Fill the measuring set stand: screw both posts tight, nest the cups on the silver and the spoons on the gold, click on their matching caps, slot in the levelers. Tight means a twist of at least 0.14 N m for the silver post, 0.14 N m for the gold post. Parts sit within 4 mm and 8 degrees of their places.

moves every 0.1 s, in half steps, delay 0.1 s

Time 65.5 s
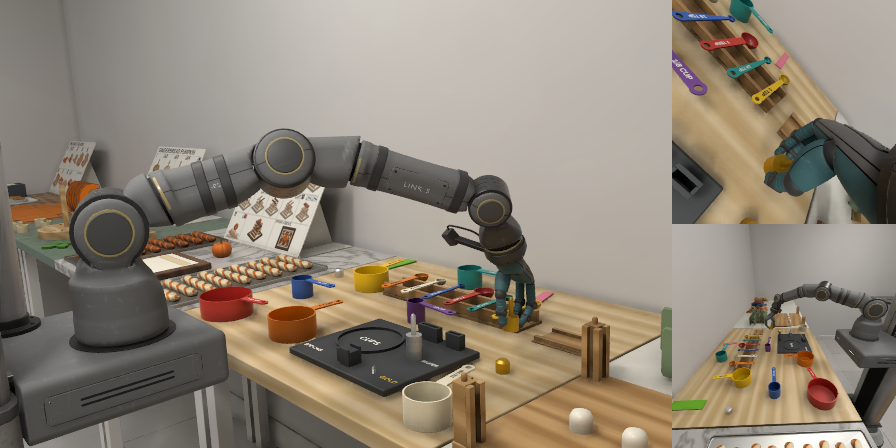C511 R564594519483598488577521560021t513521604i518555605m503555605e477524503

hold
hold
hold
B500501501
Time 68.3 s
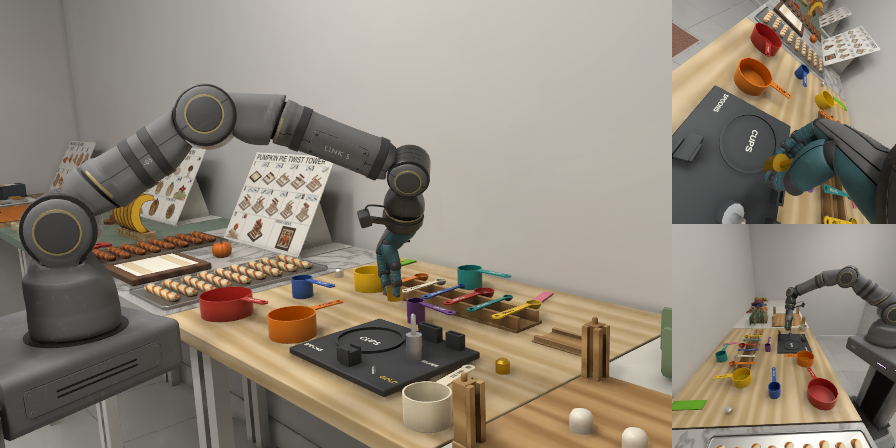C511 R516583522508598483464518591020t514522604i517555606m503554606e450507505

R454522396500424503500t499507498e507504475
R455534397500430503500
R460548411500444503500
R470558431499460502500
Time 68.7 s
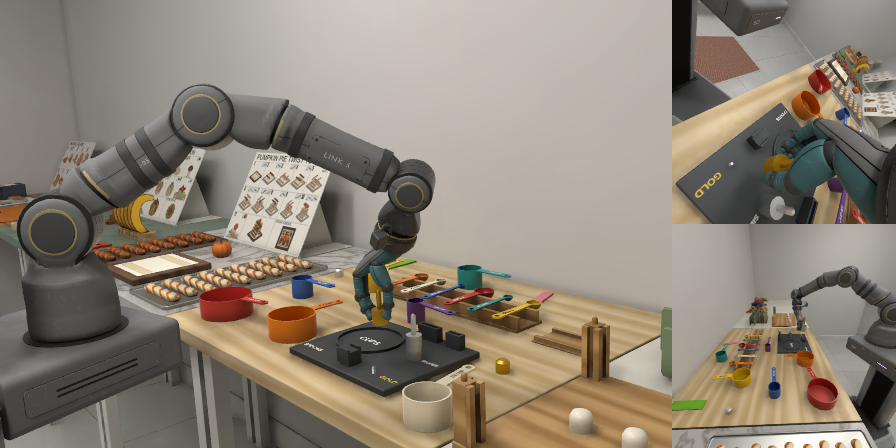C511 R508589504513599489428517567020t513522604i517555606m503554606e451507500

R481556460500478500500
R487548480500490500500
R493528492
hold
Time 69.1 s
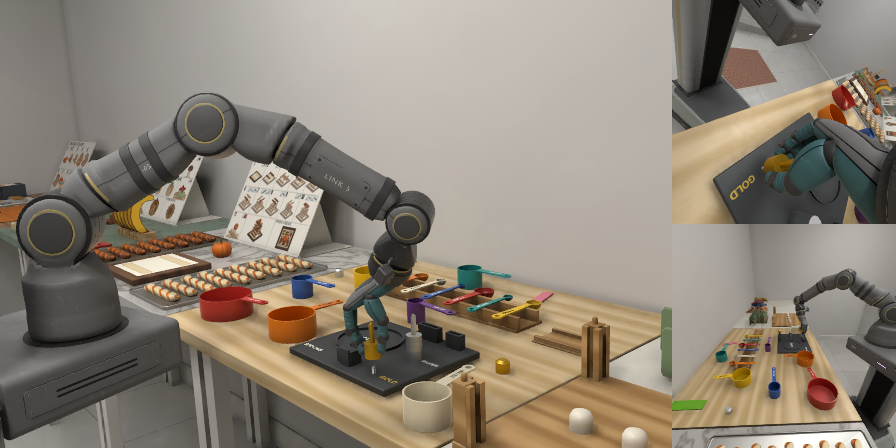C511 R506598499514599490421517560020t513522604i517555606m503554606e453510498

hold
R499498502498500499500
hold
hold
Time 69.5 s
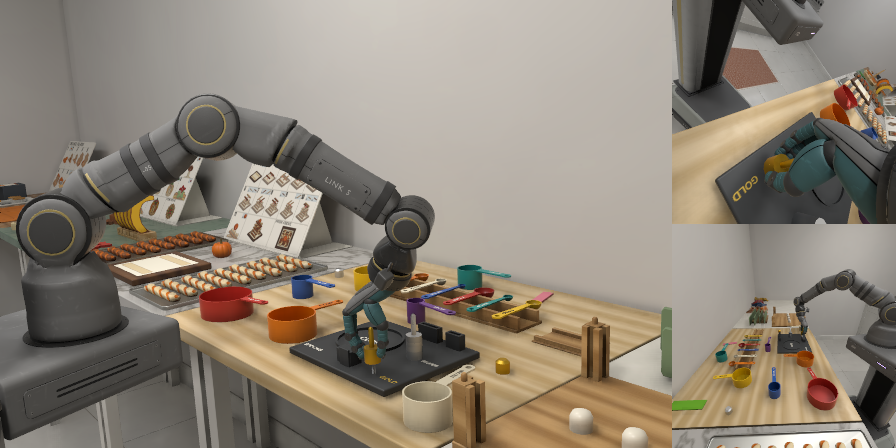C511 R506598499514598490421517559020t513522604i517555606m503554606e453510498

hold
hold
R497498500
R494496501
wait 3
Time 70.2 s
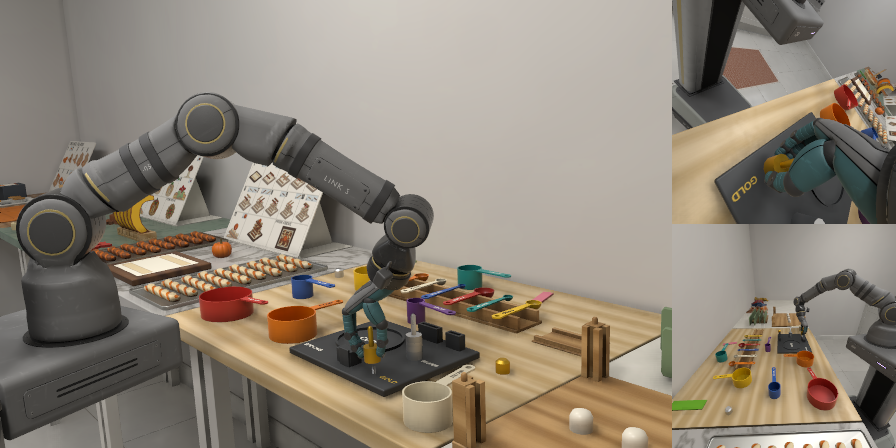C511 R506598499514598490421518559020t513522604i517555606m503554606e453510498

R500502500502498504500
R502504501504498505500
R502506501
R500504500
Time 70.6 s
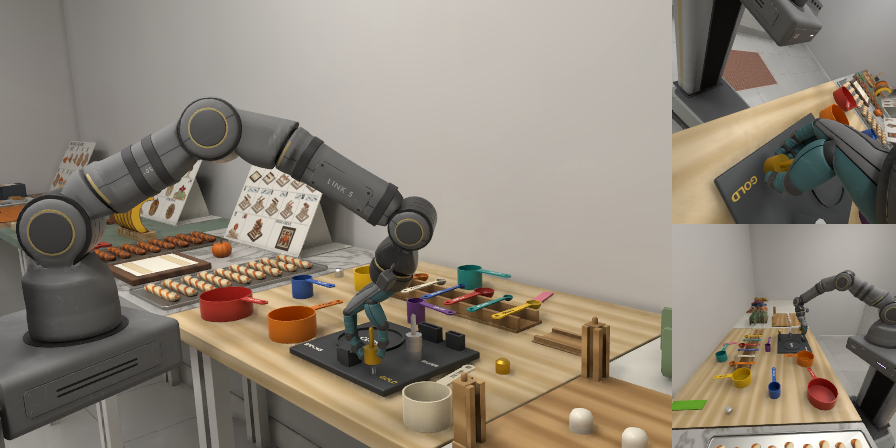C511 R506599499512599491421515559020t513522604i517555606m503554606e454512498

R497504500
R497506500
R497508500
R499508502
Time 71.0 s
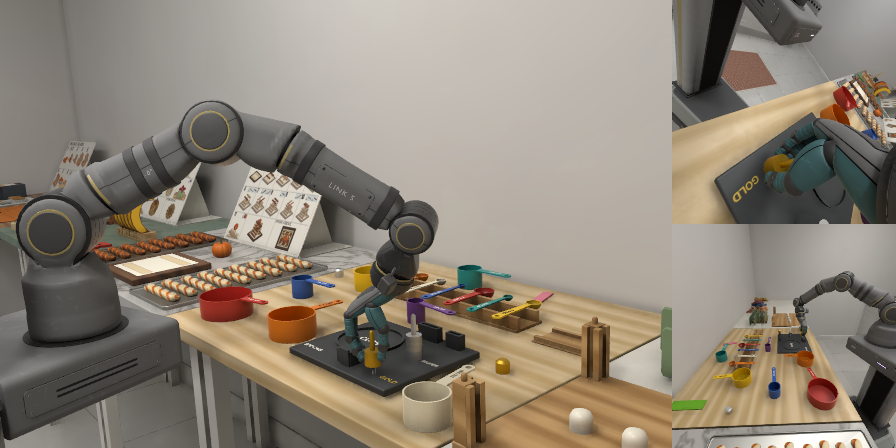C511 R506600499512599491421515559020t513522604i517555606m503554606e454513498

R497508500t499507498
R497508500
R497508500
R498506499
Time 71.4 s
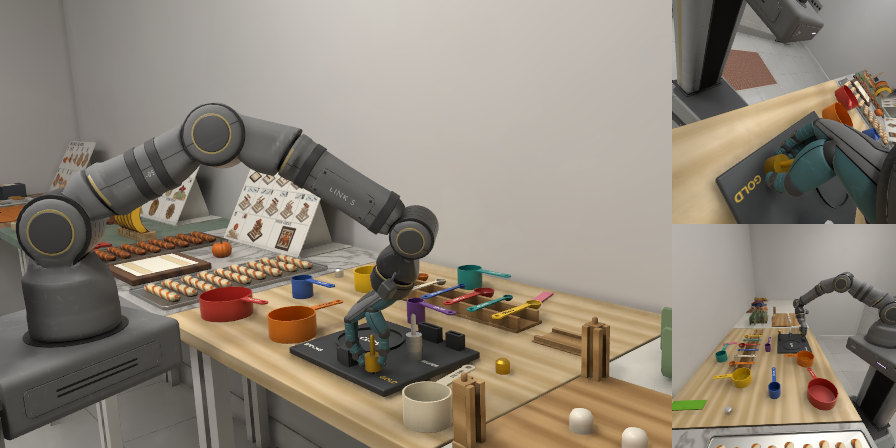C511 R506602499512599491421515559020t512522604i517555605m503554606e455514498

hold
hold
hold
R497498500500520500500
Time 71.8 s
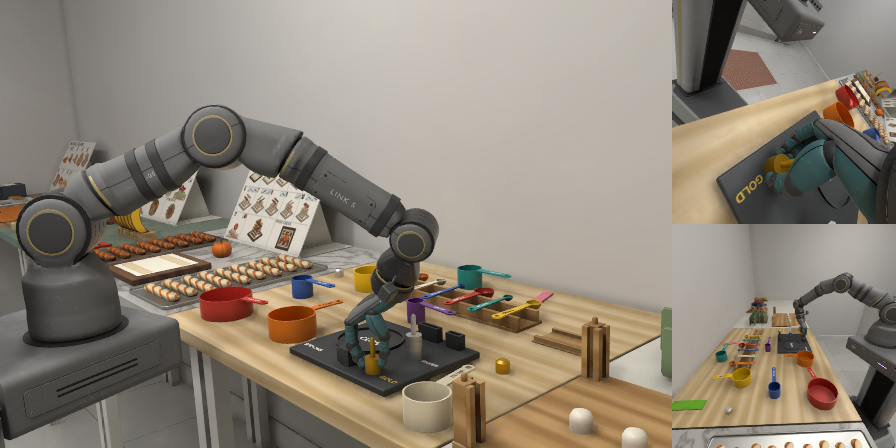C511 R506603499512599491421515559020t512522604i517555606m503555606e455514498

R499498502500542500500
R499498502500570500500
R498498503500588500500
R498498503500604500500
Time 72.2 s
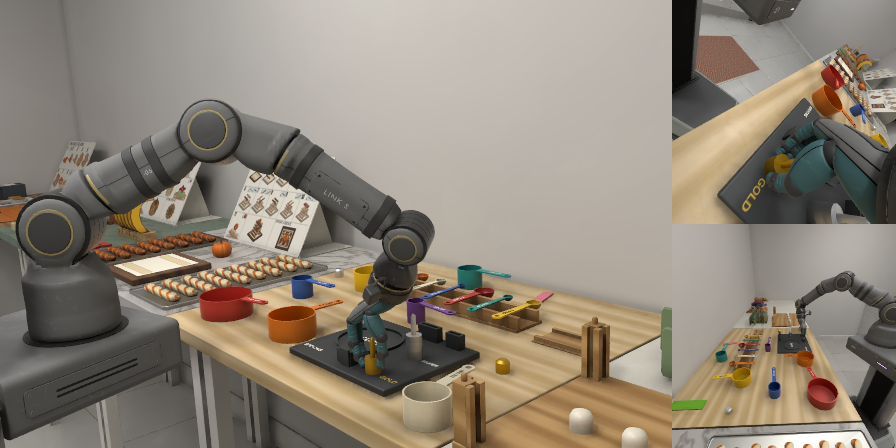C511 R506603499508599487448515584021t511522604i517555606m503555606e453511496

R498498503500614500500e470454500
R500498503500618500500
R500498503498620499500t502507499
R500498503498620499500
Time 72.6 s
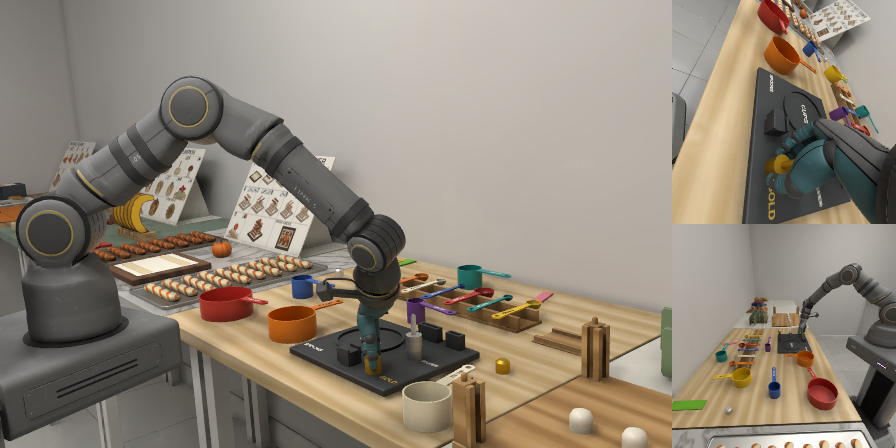C511 R506603500497599485518515597021t511521604i517554605m503555606e447502496

R499498502498618499500
R499498502501618498500
R499498502501616498500
R499498502500606500500
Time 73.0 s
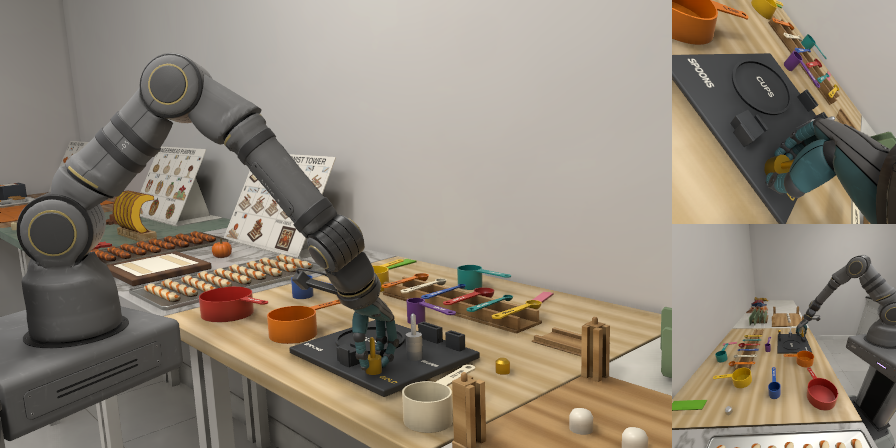C511 R506603500488599492580515558021t511522604i517554605m503555606e441495499

R499498502500592500500t503507499
R499498502498568499500
R499498502498548499500
R498498503500526500500
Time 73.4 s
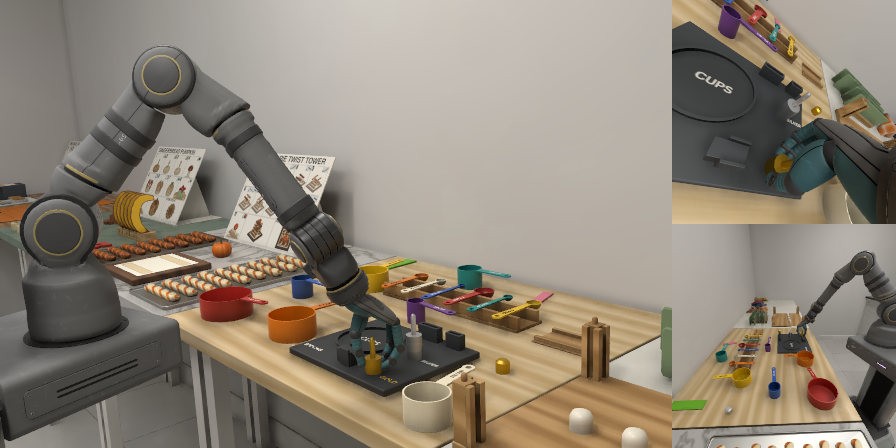C511 R507603500485599498598515513020t511522604i517555606m503555606e438493505

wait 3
Rt502504499m501496498
Rt501501500i500499500m500499500
Rt500499500i500501500m500501500
Rt500499500i500501500m500501500
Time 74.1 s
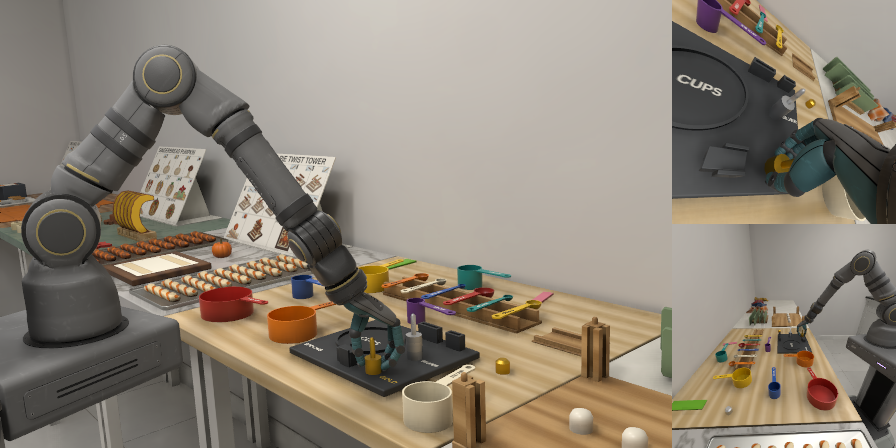C511 R507603500485599499599515508022t511522604i517556606m503557606e437493506

R498500503t500498500i500502500m500502500
Rt500497500i500502500m500502500
Rt500495500i500506499m500506499
Rt501497500i500504499
